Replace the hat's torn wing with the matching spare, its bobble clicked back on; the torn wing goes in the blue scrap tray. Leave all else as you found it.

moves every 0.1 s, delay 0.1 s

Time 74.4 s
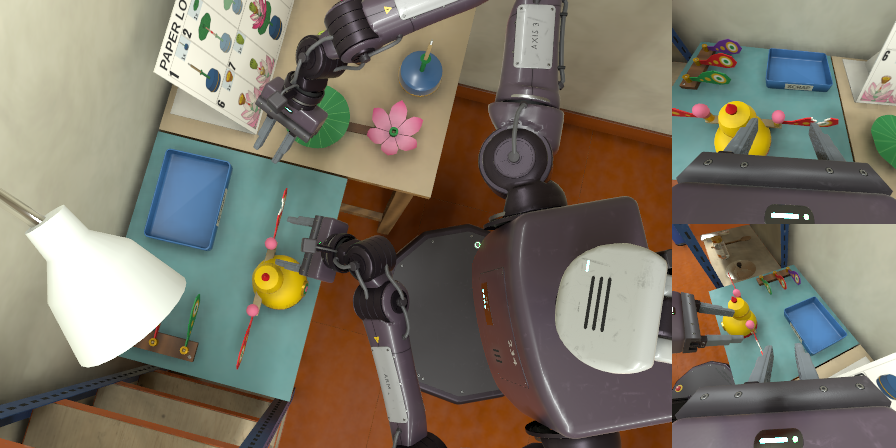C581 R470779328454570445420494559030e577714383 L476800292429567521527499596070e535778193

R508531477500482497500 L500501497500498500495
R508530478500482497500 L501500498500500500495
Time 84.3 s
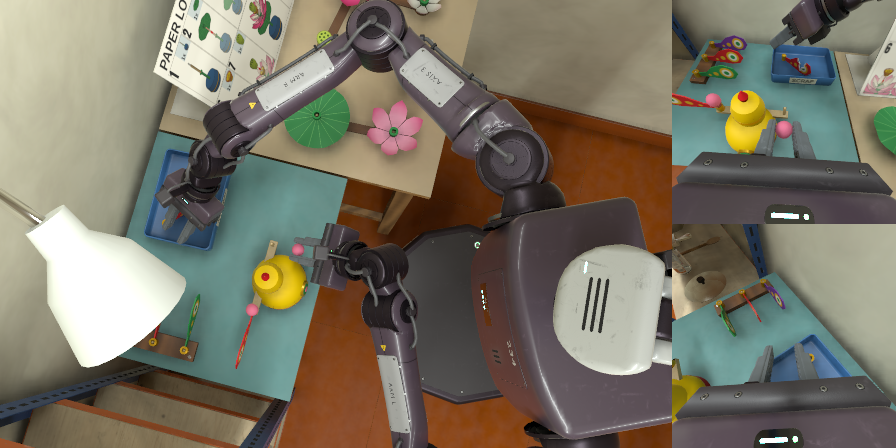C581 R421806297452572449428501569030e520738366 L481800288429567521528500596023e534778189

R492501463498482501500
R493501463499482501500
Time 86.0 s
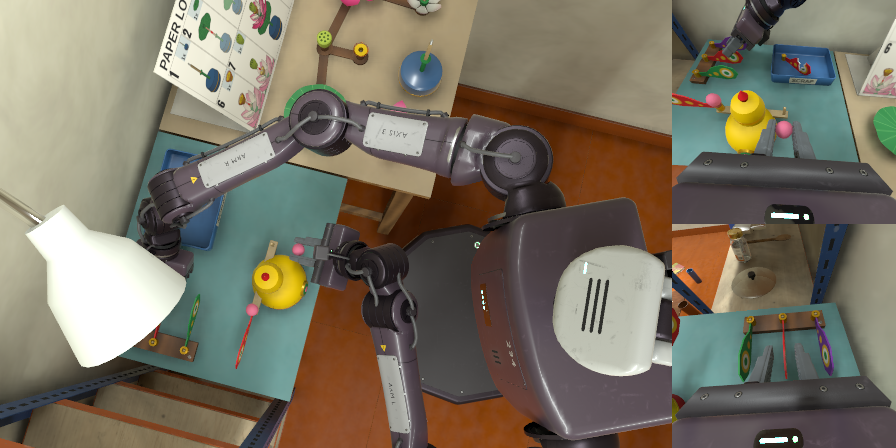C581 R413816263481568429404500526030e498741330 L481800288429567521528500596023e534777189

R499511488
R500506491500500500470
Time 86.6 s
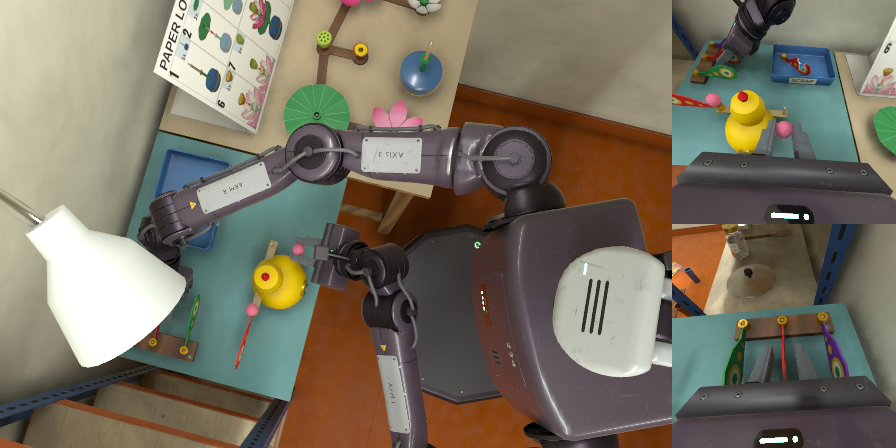C581 R411822257481568429404501526025e496744320 L481799288429567521528500596023e534777189

hold
hold
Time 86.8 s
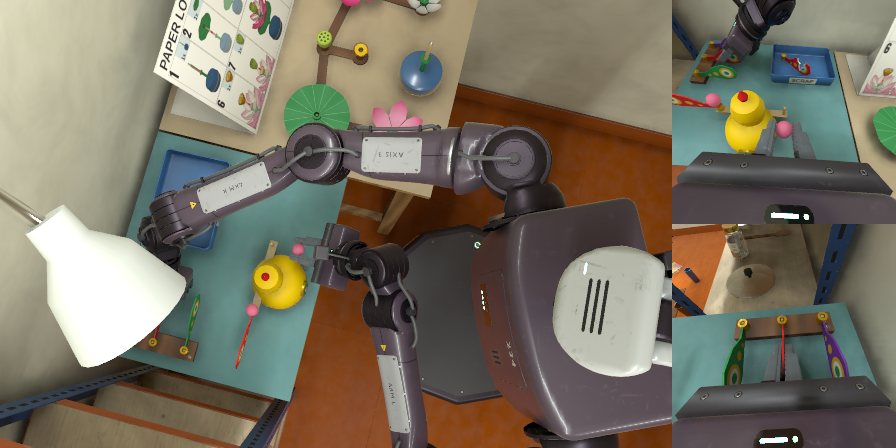C581 R411822257481568429404501526002e496744320 L481799288429567521528500596023e534777189

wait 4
R504498499
hold
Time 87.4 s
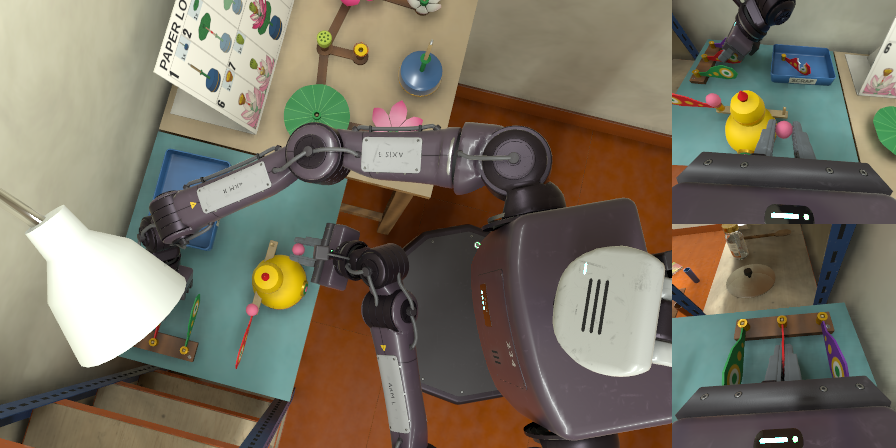C581 R411822257481568429404501526002e496744320 L481799288429567521528500596023e534777189

hold
R504496499503499500500
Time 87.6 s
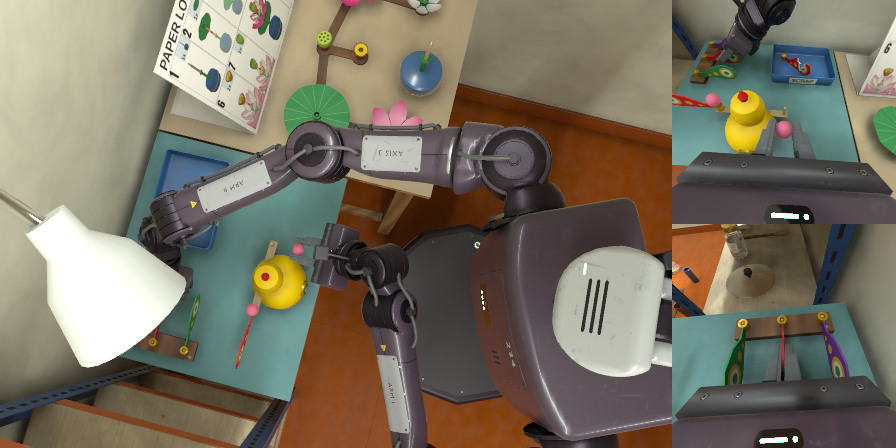C581 R411822257481568429404500527002e496744321 L481800288429567521528500596023e534777189

R504491499505499499500
R504483500
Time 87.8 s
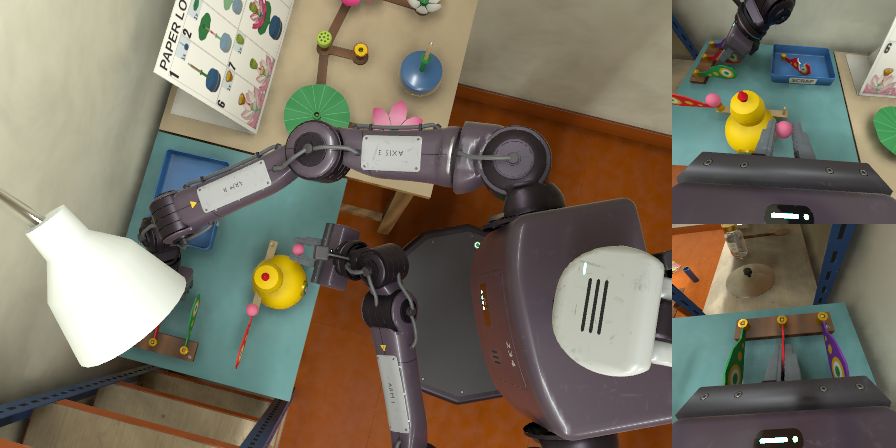C581 R411822257481569431404500527002e496744321 L481800288429567521528500596023e534777189

R506476501501499500500
R512469507501500500500
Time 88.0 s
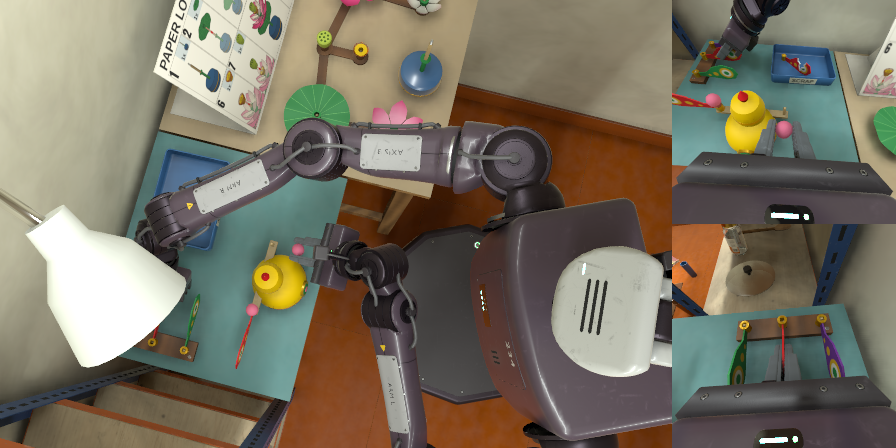C581 R411819257482571432404500526002e496741322 L481800288429567521528500596023e534777189

R517465515
R525471523
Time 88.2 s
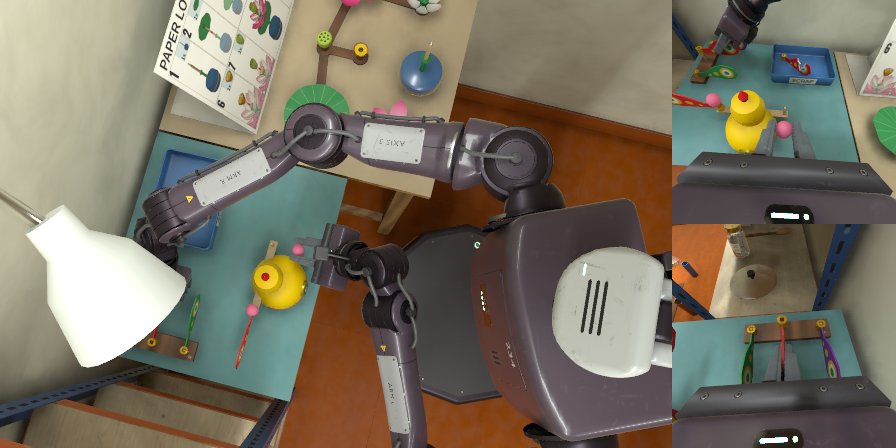C581 R413813258481572433404500526002e496738329 L481799288429567521528500596023e534777189

R533479529
R538488533
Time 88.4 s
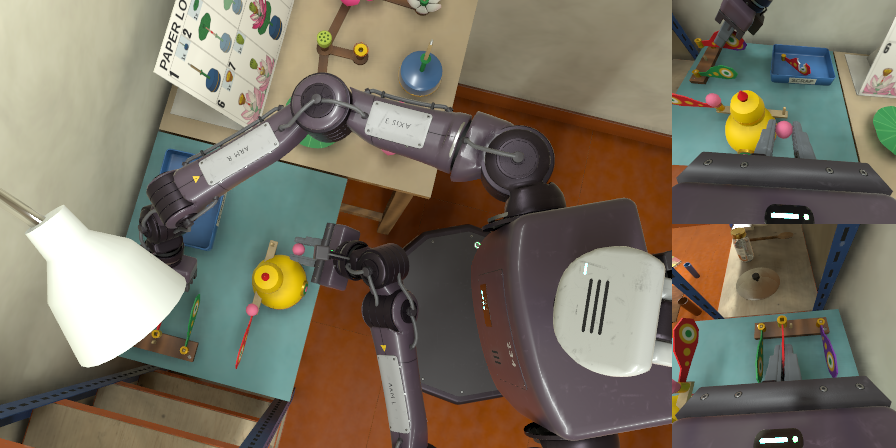C581 R418806263481572433404500527002e500736339 L481799288429567521528500596023e534777189

R539494535
R539498535
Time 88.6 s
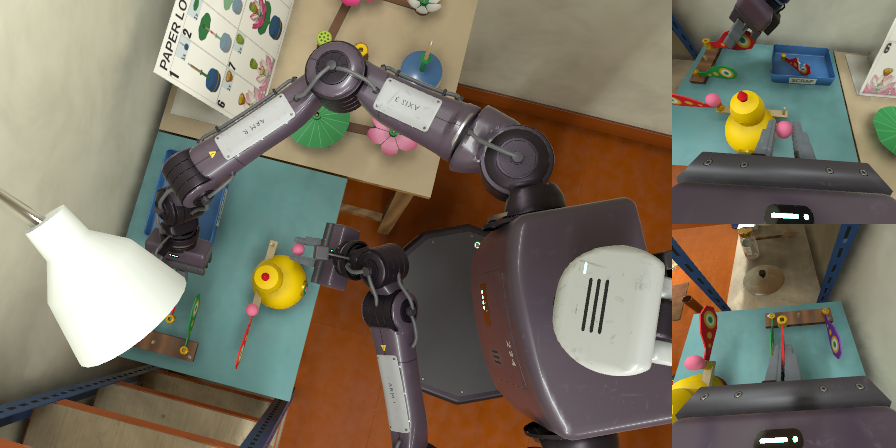C581 R426803271481572433404500527002e506735351 L481800289429567521528500596023e534777189

R539498535
R539498535
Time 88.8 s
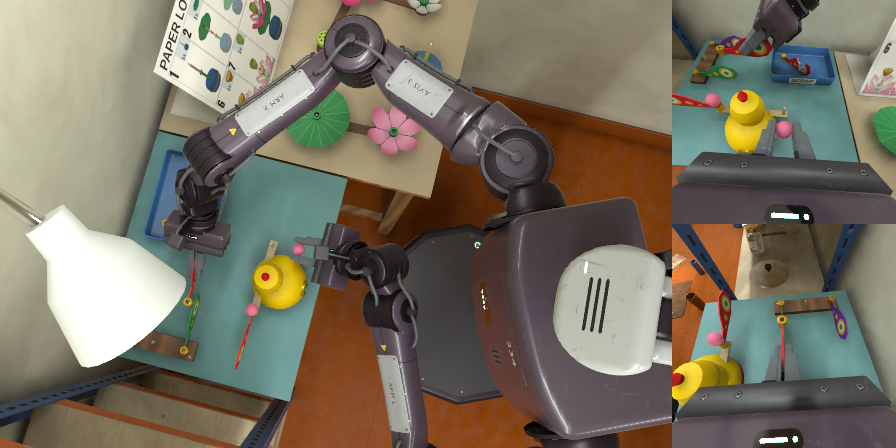C581 R435803278481572433404500527002e513734360 L481799289429567521528500596023e534777189

R539498535
R539499535
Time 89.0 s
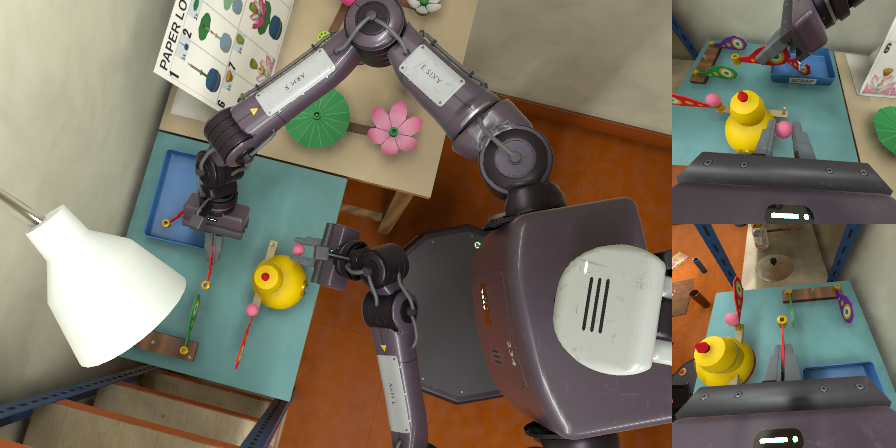C581 R443802286481572433404500527002e522733368 L481800288429567521528500596023e534777189

R538498533500500500500
R535498527
